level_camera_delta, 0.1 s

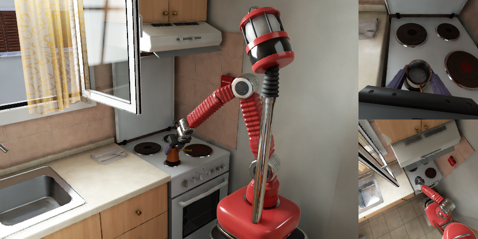R -35 819 1743, -30 79 54, 89 2 46, 65. Camera 860, 0 33 94, 100 -1 0

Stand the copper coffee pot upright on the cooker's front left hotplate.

R500511499500500500486
